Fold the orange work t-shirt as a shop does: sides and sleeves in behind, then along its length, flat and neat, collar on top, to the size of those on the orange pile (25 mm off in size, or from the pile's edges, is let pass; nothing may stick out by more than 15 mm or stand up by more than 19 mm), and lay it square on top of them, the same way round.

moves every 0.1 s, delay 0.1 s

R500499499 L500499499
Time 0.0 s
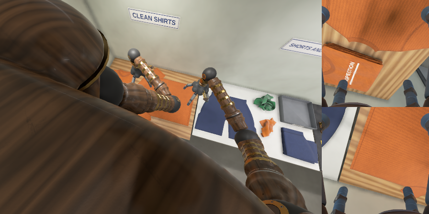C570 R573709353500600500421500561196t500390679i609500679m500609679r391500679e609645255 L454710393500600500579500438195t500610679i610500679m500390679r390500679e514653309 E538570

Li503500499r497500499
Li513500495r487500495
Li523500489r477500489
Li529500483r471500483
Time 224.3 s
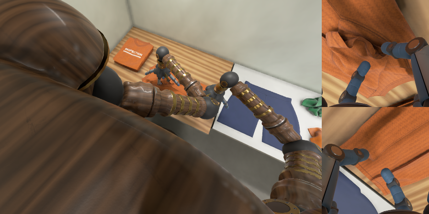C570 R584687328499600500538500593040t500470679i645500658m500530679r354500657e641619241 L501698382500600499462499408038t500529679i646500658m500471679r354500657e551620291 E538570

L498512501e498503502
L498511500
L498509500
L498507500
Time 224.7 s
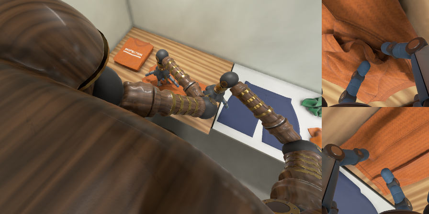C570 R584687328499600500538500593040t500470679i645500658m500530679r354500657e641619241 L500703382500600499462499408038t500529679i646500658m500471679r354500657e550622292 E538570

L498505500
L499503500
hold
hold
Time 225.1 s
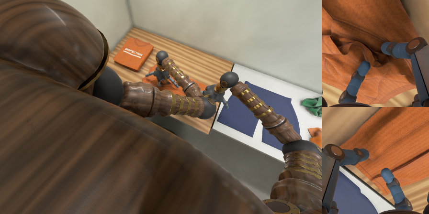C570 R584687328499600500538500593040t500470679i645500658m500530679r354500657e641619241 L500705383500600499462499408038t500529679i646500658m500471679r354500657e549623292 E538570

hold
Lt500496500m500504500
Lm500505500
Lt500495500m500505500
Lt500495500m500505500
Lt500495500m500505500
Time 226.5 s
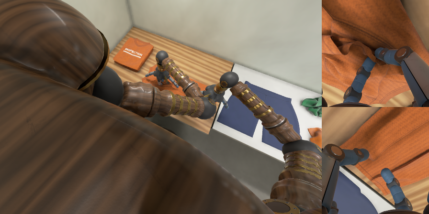C570 R584687328499600500538500593040t500470679i645500658m500530679r354500657e641619241 L500705383500600499462499408004t500512679i646500658m500488679r354500657e549623292 E538570

Lt500494500m500508501
Lt500492500m500509500
Lt500490498m500512496
Lt500483490i496500504m500526487r505500504
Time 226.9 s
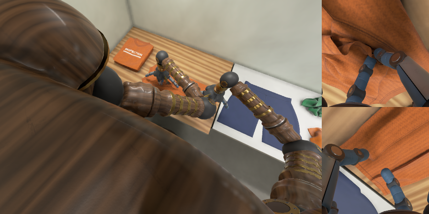C570 R584687328499600500538500593040t500470679i645500658m500530679r354500657e641619241 L500705383500600499462499408000t500509682i646500658m500489684r354500657e549623292 E538570

Lt500474482i493500506m500540475r507500506
Lt500470478i492500506m500547468r508500506
Li492500506r508500506
Li492500506r508500506
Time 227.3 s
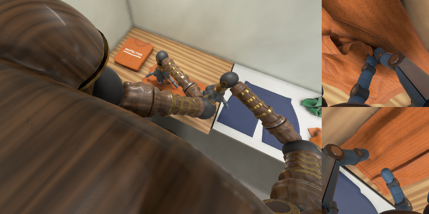C570 R584687328499600500538500593040t500470679i645500658m500530679r354500657e641619241 L500705383500600499462499408000t500509682i639500663m500492683r360500662e549623292 E538570

Li492500505r508500505
Li492500505r508500505
Li492500505r508500505
Li492500505r508500504
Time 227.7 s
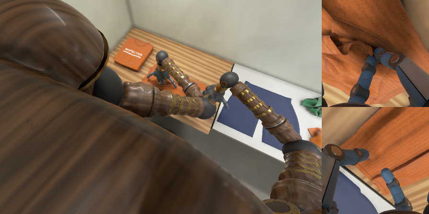C570 R584687328499600500538500593040t500470679i645500658m500530679r354500657e641619241 L500705383500600499462499408000t500510682i629500670m500493683r370500669e549623292 E538570

Li491500505r508500504
Li494500503r507500504
hold
Li497500501r505500503
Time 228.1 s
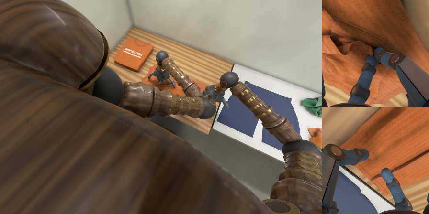C570 R584687328499600500538500593040t500470679i645500658m500530679r354500657e641619241 L500705383500600499462499408000t500510682i620500676m500493683r380500674e549623292 E538570

Li497500501
Li497500501
hold
L498499500
L498497500
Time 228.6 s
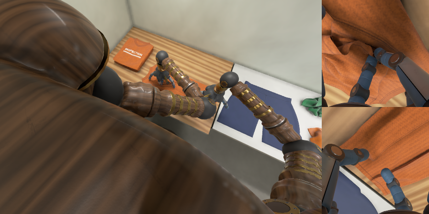C570 R584687328499600500538500593040t500470679i645500658m500530679r354500657e641619241 L500705383500600499462499408000t500510682i615500677m500493683r384500677e549623292 E538570

L498495500500499500500
L498493500500498500500
L497492500501497500500
L496491500501497500500
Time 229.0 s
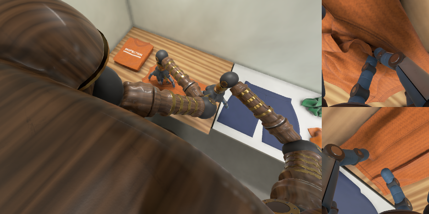C570 R584687328499600500538500593040t500470679i645500658m500530679r354500657e641619241 L500704383500600499463499407000t500510682i615500677m500493683r384500677e550622292 E538570

L496490500500497500500
L496489501
L497489501500497500500
L497490500500497500500
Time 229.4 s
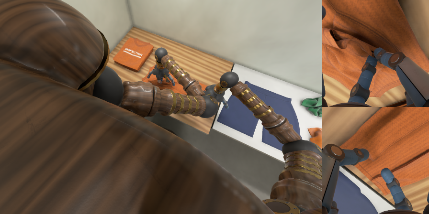C570 R584687328499600500538500593040t500470679i645500658m500530679r354500657e641619241 L498699383500600500467500406000t500510682i615500677m500493683r384500677e551621293 E538570

L496490500500497500500
L496491500500497500500
L497492500
L497494501500499500500
